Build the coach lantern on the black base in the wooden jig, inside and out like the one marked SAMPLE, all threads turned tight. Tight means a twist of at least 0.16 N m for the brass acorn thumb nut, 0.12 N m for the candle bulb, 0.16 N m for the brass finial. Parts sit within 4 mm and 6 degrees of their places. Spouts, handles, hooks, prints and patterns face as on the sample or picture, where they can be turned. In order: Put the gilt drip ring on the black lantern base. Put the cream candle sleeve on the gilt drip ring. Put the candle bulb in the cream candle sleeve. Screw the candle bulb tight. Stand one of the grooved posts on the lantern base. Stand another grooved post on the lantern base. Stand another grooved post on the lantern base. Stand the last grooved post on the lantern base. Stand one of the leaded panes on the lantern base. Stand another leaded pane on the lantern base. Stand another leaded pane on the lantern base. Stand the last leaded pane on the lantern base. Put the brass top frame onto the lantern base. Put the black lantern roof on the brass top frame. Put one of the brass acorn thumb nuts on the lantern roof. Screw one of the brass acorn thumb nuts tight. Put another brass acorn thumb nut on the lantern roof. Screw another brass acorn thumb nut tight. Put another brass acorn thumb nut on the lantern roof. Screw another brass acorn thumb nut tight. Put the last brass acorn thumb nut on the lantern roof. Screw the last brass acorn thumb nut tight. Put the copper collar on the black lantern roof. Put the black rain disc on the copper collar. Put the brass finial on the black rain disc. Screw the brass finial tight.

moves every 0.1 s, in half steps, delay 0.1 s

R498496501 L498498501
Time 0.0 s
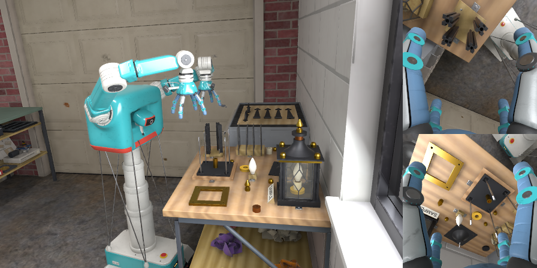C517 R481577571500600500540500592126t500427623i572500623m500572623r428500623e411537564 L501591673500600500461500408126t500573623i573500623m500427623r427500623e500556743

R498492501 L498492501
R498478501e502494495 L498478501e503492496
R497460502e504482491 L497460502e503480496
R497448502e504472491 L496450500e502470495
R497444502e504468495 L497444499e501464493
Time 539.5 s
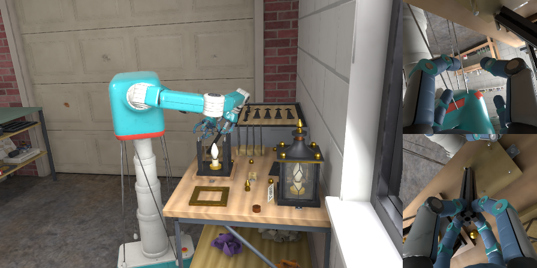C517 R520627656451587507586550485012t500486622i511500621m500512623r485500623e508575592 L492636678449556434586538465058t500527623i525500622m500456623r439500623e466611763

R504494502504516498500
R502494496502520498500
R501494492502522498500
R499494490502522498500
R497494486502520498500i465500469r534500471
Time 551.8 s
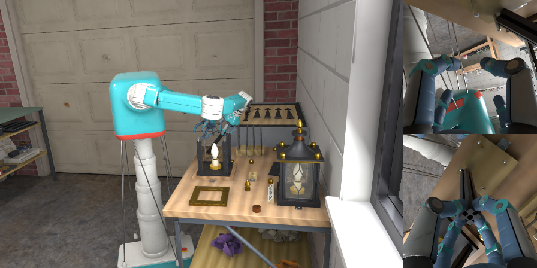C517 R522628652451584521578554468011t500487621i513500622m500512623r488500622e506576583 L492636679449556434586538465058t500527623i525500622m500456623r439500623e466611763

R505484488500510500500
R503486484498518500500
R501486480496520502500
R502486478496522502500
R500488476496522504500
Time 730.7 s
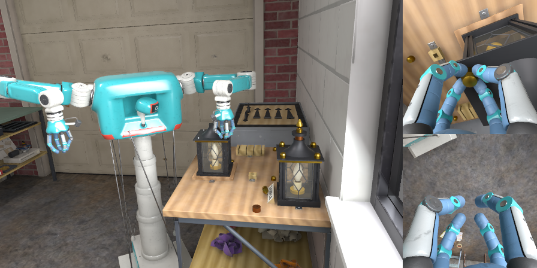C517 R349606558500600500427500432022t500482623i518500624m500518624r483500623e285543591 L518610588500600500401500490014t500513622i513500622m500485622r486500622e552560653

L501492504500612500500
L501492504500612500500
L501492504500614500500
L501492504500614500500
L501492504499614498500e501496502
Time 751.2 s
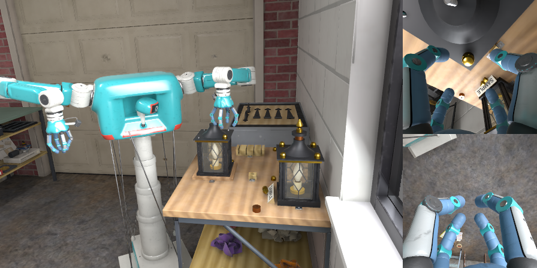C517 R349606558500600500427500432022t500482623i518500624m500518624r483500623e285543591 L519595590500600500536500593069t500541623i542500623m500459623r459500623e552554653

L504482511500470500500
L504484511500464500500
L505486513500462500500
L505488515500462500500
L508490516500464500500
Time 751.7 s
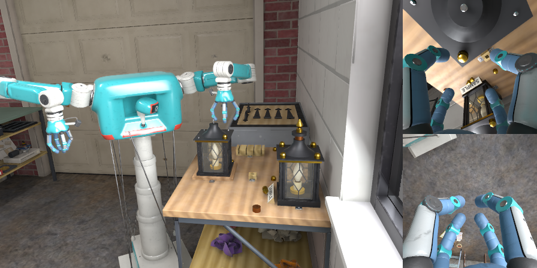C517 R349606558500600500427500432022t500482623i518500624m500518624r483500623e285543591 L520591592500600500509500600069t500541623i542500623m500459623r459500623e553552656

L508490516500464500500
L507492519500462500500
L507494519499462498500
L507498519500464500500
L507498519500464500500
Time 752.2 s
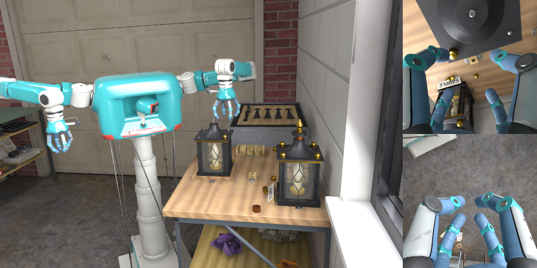C517 R349606558500600500427500432022t500482623i518500624m500518624r483500623e285543591 L522589597500600500474500597069t500541623i542500623m500459623r459500623e554550661

L509498518500464500500
L508500516500462500500
L506502517500462500500
L507502519500464500500e502488523
L507500519500464500500
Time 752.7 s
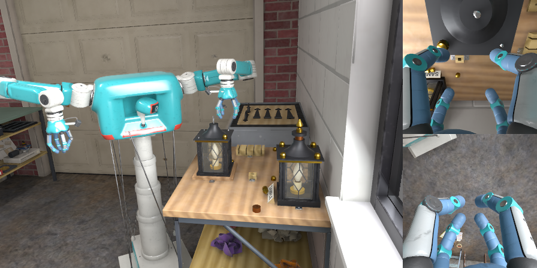C517 R349606558500600500427500432022t500482623i518500624m500518624r483500623e285543591 L524590601500600500443500582069t500541623i542500623m500459623r459500623e555549666

L507500519500462500500
L506502517500462500500
L508504516500464500500
L509504518500464500500
L509502518500464500500
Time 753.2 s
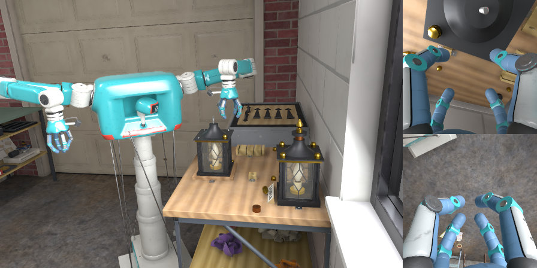C517 R349606558500600500427500432022t500482623i518500624m500518624r483500623e285543591 L526591606500600500419500558069t500541623i542500623m500459623r459500623e555547672

L506502517499462498500
L506502517499462498500
L506502517500464500500
L509504518500464500500
L509504518500462500500
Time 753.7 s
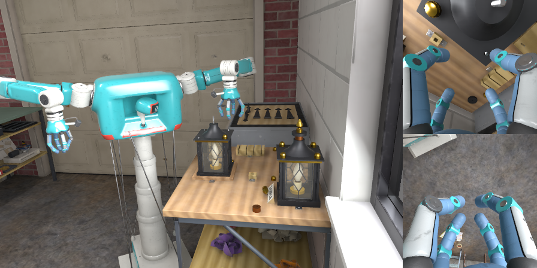C517 R349606558500600500427500432022t500482623i518500624m500518624r483500623e285543591 L528592610500600500404500527069t500541623i542500623m500459623r459500623e555546677

L506502517500462500500
L506502517500464500500
L506502517500464500500
L507502519500464500500
L507502519500464500500
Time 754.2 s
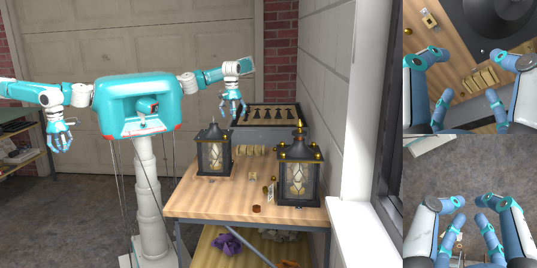C517 R349606558500600500427500432022t500482623i518500624m500518624r483500623e285543591 L530593614500600500400500492069t500541623i542500623m500459623r459500623e555545682

L508504516500462500500
L508502516500462500500
L506502517500464500500
L506502517497464499500
L506504517499464498500
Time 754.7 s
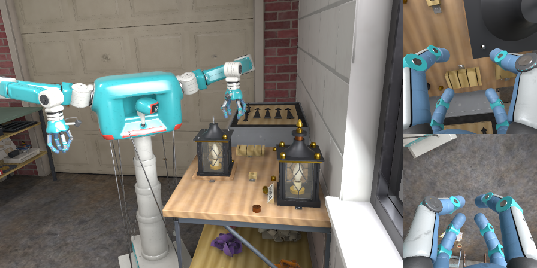C517 R349606558500600500427500432022t500482623i518500624m500518624r483500623e285543591 L533595619500600500409500459069t500541623i542500623m500459623r459500623e555543688

L509504518500462500500
L508504516500462500500
L506504517500464500500
L506506517500464500500
L506508517500462500500
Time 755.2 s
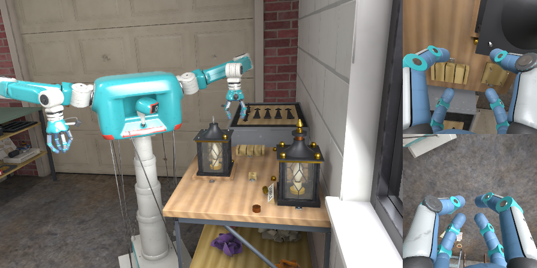C517 R349606558500600500427500432022t500482623i518500624m500518624r483500623e285543591 L534597623500600500429500430069t500541623i542500623m500459623r459500623e553542693

L505508515500462500500
L507508514500464500500
L507508514500464500500
L505508515500464500500
L505508513500464500500
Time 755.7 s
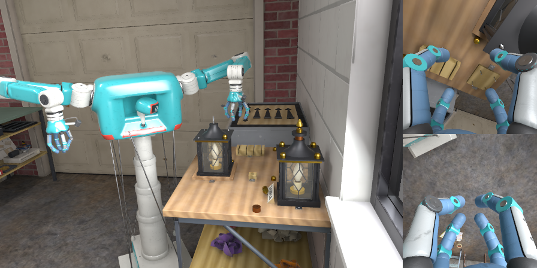C517 R349606558500600500427500432022t500482623i518500624m500518624r483500623e285543591 L536599627500600500457500410069t500541623i542500623m500459623r459500623e552541698

L505510513500462500500
L505512513499462498500
L505512513499464498500
L504512511500464500500
L503514509500464500500
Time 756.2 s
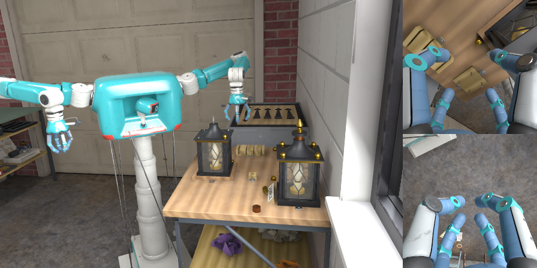C517 R349606558500600500427500432022t500482623i518500624m500518624r483500623e285543591 L538603630500600500490500400069t500541623i542500623m500459623r459500623e551540701

L503514509500462500500
L503514509500464500500
L503514508500468500500
L503516508500476500500
L503526508500486500500
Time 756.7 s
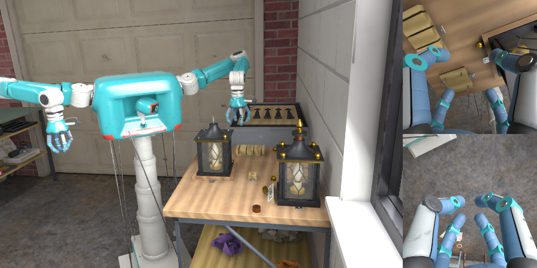C517 R349606558500600500427500432022t500482623i518500624m500518624r483500623e285543591 L539607632500600500523500403069t500541623i542500623m500459623r459500623e550539703

L503540509
L503562508
L501574504
L501552502
hold
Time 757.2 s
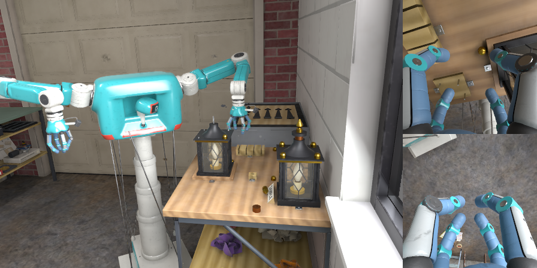C517 R349606558500600500427500432022t500482623i518500624m500518624r483500623e285543591 L540621634499600501530501404069t500541623i542500623m500459623r459500623e552542701

hold
hold
L500542500
L500588500e516532473
L501604502
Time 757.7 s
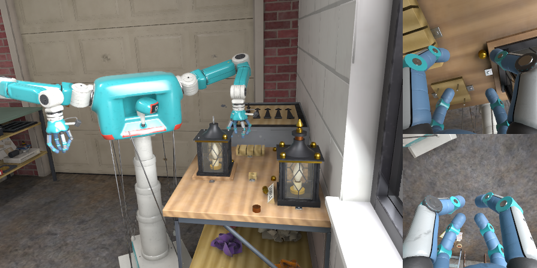C517 R349606558500600500427500432022t500482623i518500624m500518624r483500623e285543591 L540626634500600500529500404070t500541623i542500623m500459623r459500623e553545699

L500594500
L497572503
L499544503
L501520502
hold
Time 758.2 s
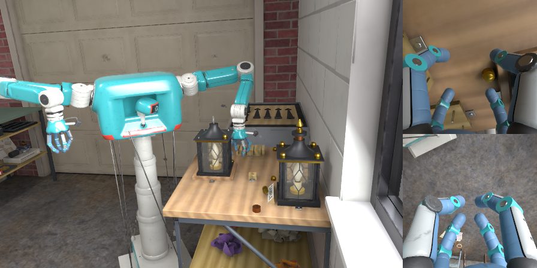C517 R349606558500600500427500432022t500482623i518500624m500518624r483500623e285543591 L540649634500600501529501404070t500541623i542500623m500459623r459500623e556555692

hold
hold
L492504496
L485514493
L487518494
L493518498
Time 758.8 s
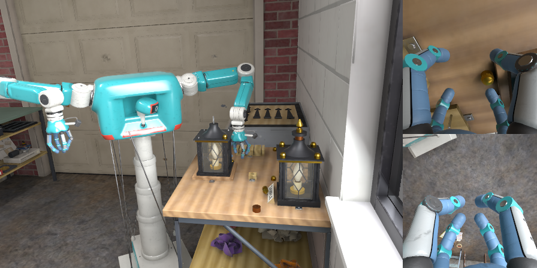C517 R349606558500600500427500432022t500482623i518500624m500518624r483500623e285543591 L538651633500600500529501404070t500541623i542500623m500459623r459500623e557557690

L498514501497500499500
L501510502
L511504500
L522502501
L532502499
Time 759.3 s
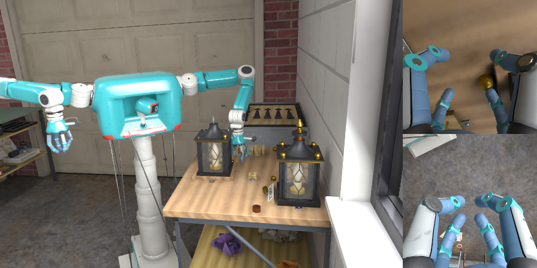C517 R349606558500600500427500432022t500482623i518500624m500518624r483500623e285543591 L538655633500600499529499404070t500541623i542500623m500459623r457500623e557559689

L534502500
L534502500r505500501
L534502500r506500501
L534502500501500497500r508500501
L535502502r510500500
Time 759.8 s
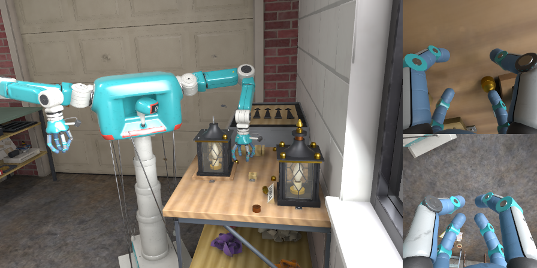C517 R349606558500600500427500432022t500482623i518500624m500518624r483500623e285543591 L545655632499600499529499404070t500541623i542500623m500459623r453500623e557558691

L532502501r511500500
L529500503r511500500
L518490502r510500500
L507480502r508500500
L502472499r501500500
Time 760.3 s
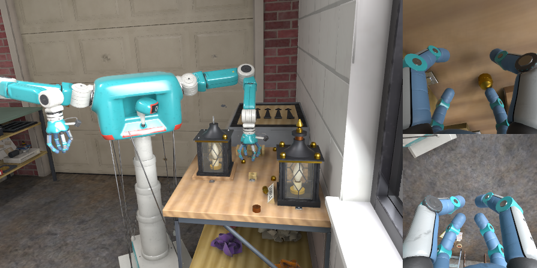C517 R349606558500600500427500432022t500482623i518500624m500518624r483500623e285543591 L552654632499600500529500404070t500541623i542500623m500459623r461500623e557558691

L498472501r496500500
L499482503r495500500
hold
Lr497500500
hold
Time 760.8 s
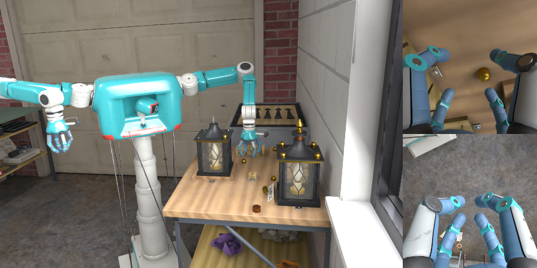C517 R349606558500600500427500432022t500482623i518500624m500518624r483500623e285543591 L552650632500600500529500404070t500541623i542500623m500459623r459500623e556555693

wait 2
L495498498500490500500t500492500i492500500m500509500r509500500
L490498497500480500500t500488500i488500500m500512500r512500500
L486498497500470500500t500488500i488500500m500512500r512500500
L486498497500464500500t500489500i488500500m500512500r512500500
L488498496500462500500t500493498i489500497m500512497r511500497
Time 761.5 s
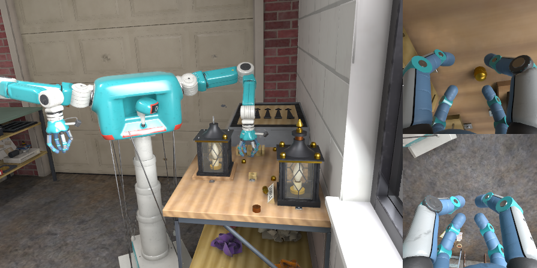C517 R349606558500600500427500432022t500482623i518500624m500518624r483500623e285543591 L550650632500600500542500409050t500531623i532500623m500468623r468500623e556556692

L488498496500462500500t500498500i497500500m500503500r503500500
L486498497500462500500t500496499i493500498m500508498r508500498
L486498497500462500500t500486495i481500492m500519491r520500491
L486498497500462500500t500499500i498500500m500503499r503500499
L486500497500464500500t500493497i489500495m500511495r511500495e502498493
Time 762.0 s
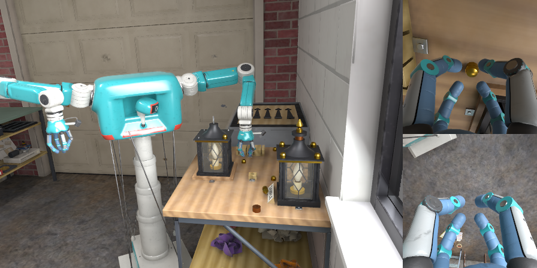C517 R349606558500600500427500432022t500482623i518500624m500518624r483500623e285543591 L547650630500600500571500429026t500521621i519500621m500482621r482500621e557557691

L489500498500470500500t500507504i510500505m500488505r488500505
L490498497499476498500m500490504r490500504
L493498498500486500500t500506503i510500504
hold
hold
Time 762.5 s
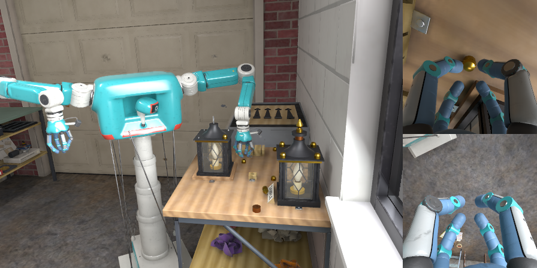C517 R349606558500600500427500432022t500482623i518500624m500518624r483500623e285543591 L544650629500600500586500449032t500523623i522500623m500478623r478500623e557557689

hold
L499510503
L499522504
L501530504
L501530502
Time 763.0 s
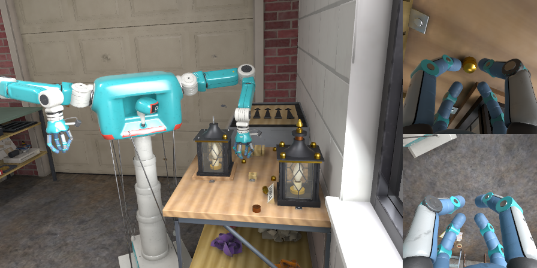C517 R349606558500600500427500432022t500482623i518500624m500518624r483500623e285543591 L544652630500600500586500449034t500524623i524500623m500476623r476500623e557558689

L498524501
L500516500
hold
hold
L498498501
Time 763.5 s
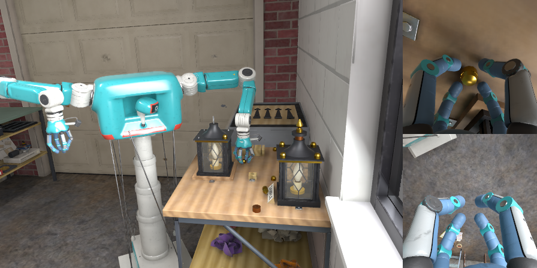C517 R349606558500600500427500432022t500482623i518500624m500518624r483500623e285543591 L544658630500600500586500449034t500524623i524500623m500476623r476500623e557562687

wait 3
Lt500494500i495500500m500505500r505500500
hold
Lt500494500i495500500
Lt500494500i495500500m500505500r505500500
Lt500495500i495500500m500505500r505500500
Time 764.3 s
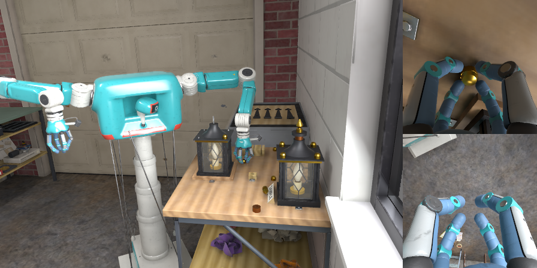C517 R349606558500600500427500432022t500482623i518500624m500518624r483500623e285543591 L544658629500600500586500449025t500518623i520500623m500480623r480500623e557562687

Lt500494500i495500500m500505500r505500500
Lt500499500i495500500m500501500r505500500
L501498502t500495497i494500497m500506497r505500497
Lt500487492i482500490m500519490r517500490
Lt500479487i473500481m500529481r527500482
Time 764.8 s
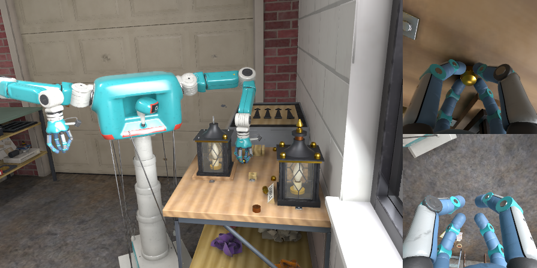C517 R349606558500600500427500432022t500482623i518500624m500518624r483500623e285543591 L544658629500600500586500449019t500515624i516500624m500482624r484500624e557562687

L498488501t500478485i470500478m500531478r529500479
L498468501500498500500t500479486i471500479r528500480
L500442500499494498500i472500480m500530479r528500481
L500416500499492498500
L501398502500490500500
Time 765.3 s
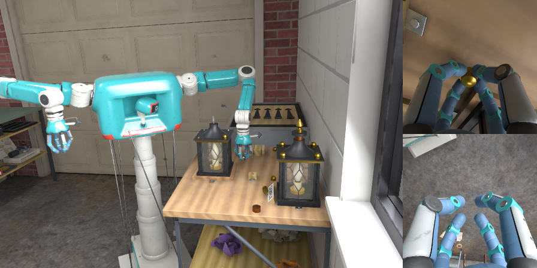C517 R349606558500600500427500432022t500482623i518500624m500518624r483500623e285543591 L544652630500600500587500451015t500513622i514500622m500484623r486500622e557558689

L501392502501490502500
L498398501501490502500
L495408498500490500500
L492416494500490500500
L487420494500490500500
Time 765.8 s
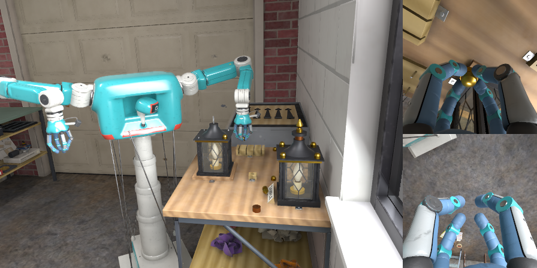C517 R349606558500600500427500432022t500482623i518500624m500518624r483500623e285543591 L544626629500600500591500459015t500513622i514500622m500484623r486500622e554546697

L484424491500490500500
L478428487500488500500
L473432484500488500500
L470436481500490500500
L465442479500490500500
